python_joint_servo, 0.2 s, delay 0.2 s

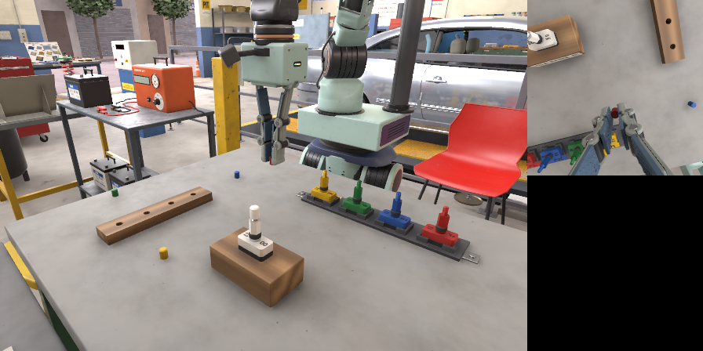R joints -47 28 -39 100 20 59 1, 495 141 1007, 0 0 -100, 0 -100 0, 11. Torso joints 358. Base. Camera 917 512 1201, -67 -63 -39, -68 73 -1
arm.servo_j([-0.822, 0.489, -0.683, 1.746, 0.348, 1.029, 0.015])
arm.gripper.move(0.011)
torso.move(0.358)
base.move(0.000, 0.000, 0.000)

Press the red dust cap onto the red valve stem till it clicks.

arm.servo_j([-0.997, 0.475, -0.644, 1.707, 0.319, 1.067, 0.249])
arm.gripper.move(0.000)
